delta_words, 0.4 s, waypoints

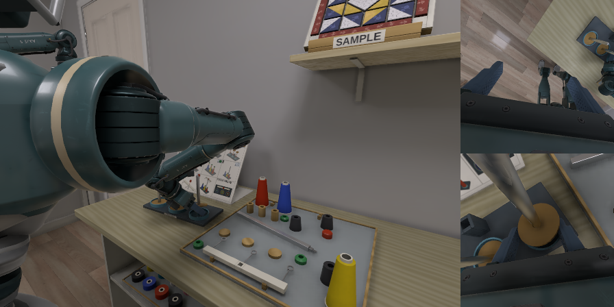R -128 375 752, 51 74 44, 64 2 -77, 61. L -581 -14 850, 0 100 0, 98 0 -20, 110. Base. Camera 1217, 0 22 98, 100 1 0

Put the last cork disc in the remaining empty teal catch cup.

R left 16 near 14 tipaway 0
